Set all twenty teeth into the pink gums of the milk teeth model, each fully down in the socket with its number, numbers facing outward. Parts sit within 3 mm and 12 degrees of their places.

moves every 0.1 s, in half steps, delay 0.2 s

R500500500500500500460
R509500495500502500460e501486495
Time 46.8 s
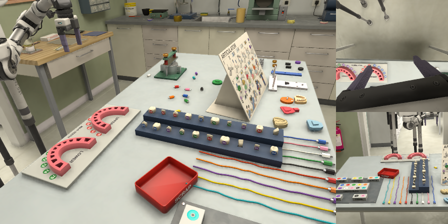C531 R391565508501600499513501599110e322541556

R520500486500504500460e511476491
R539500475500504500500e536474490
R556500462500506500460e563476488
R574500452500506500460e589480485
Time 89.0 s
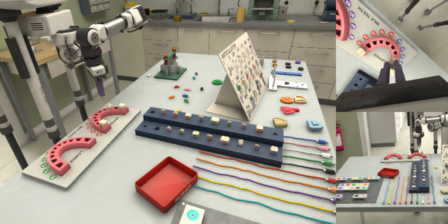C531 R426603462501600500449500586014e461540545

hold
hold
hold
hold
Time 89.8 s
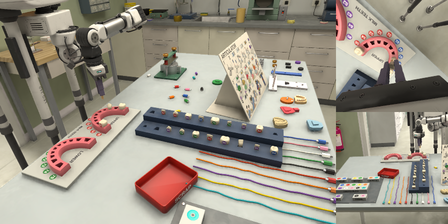C531 R426604462500600500449500586014e461541545

R498530501
R498518501
hold
hold
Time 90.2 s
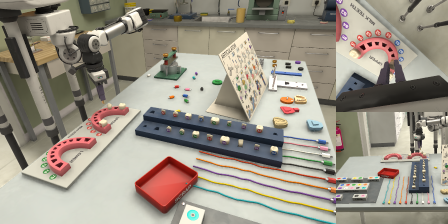C531 R426609462500600500449500586014e462543544

R500500500
hold
R502500499
R502500499
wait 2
R497512502
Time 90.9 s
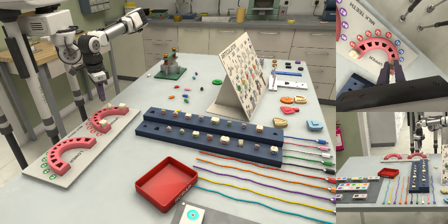C531 R426609462500600500449500586014e462543544

R493524504
R493532504
R497530502498500501500
R500528500
R502524499
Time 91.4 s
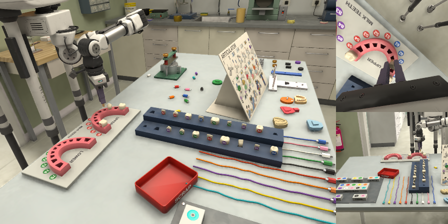C531 R425614463500600500449500586014e463546544

R500524500
R500524500
R500524500
R500520500e500502493
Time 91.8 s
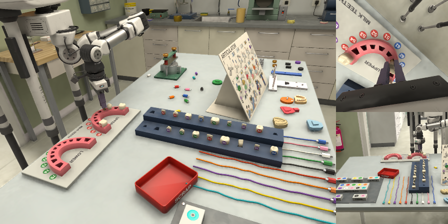C531 R425619463500600500449500586014e464548544

R500514500
hold
hold
R500504500
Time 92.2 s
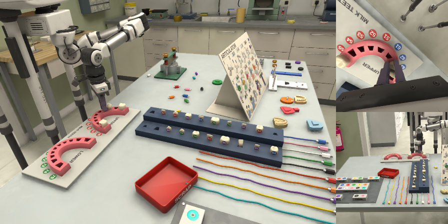C531 R425622463500600499449500586014e464548543

R500502500500500500510
R500502500500500500509
hold
hold
hold
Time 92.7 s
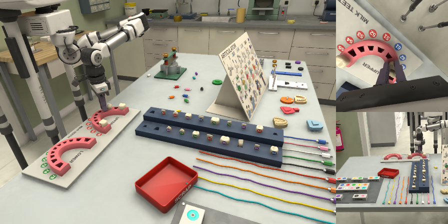C531 R425622463500600499449500586023e464548543

hold
R500484500
R502468499500502500505
R510448497500508500500
R524438493500516500500
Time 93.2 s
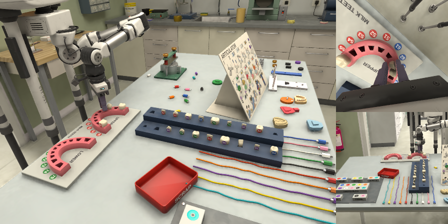C531 R425619463500600499449500586023e464547544

R556446485501526502500
R584464478503532501500
R602484472503534501500e505514501
R606494472500534500500
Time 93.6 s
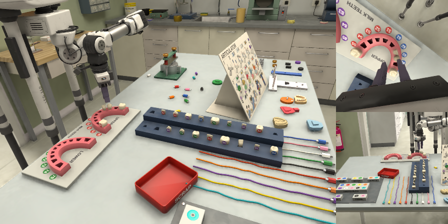C531 R436608460499600500464500593028e463547546

R606500472500534500500
R606502472500534500500
R606502472500534500500e511518475
R606502472499534498500e510516471
